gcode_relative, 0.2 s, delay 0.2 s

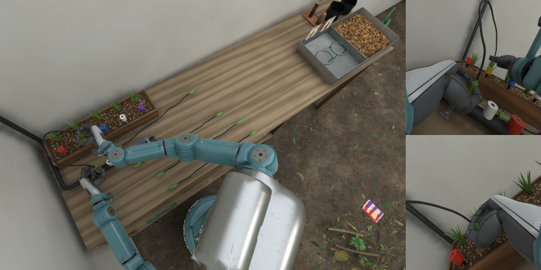R 792 -28 146, 87 47 -16, 48 -88 -1, 0, tips 19 36 105, 19 51 108, 7 44 63. L 671 37 65, 34 -88 -32, -94 -28 -21, 1, tips 21 -36 105, 18 -58 107, 6 -45 62. Base. Camera 213 50 1047, 11 -35 -93, -88 -46 7

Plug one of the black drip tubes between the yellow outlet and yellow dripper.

T1 G91 G1 X-0.9 Y0.0 Z-1.7
T2 G91 G1 X0.0 Y0.0 Z0.0 A0.0 B0.0 C0.0 S0.2
